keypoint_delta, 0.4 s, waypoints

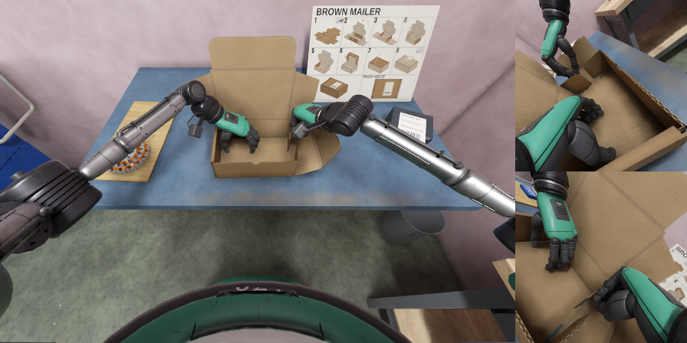R 116 445 433, -7 99 16, -40 -17 90, 0, tips 15 42 124, 21 51 126, 4 50 125, -13 51 122, -28 53 109. L -57 499 421, 0 100 1, -100 0 -3, 63, tips 15 -8 125, 21 -85 125, 4 -86 125, -13 -86 122, -28 -88 109. Base. Head 0 52. Camera 1336, 0 83 56, 100 0 0

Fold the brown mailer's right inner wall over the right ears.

R474516484477485559480475557t501503499i500498499m500500500r500500500l501501500 L499520500512499498483500497t501494500i500501501m500502501r500500500l500500500 B500500500
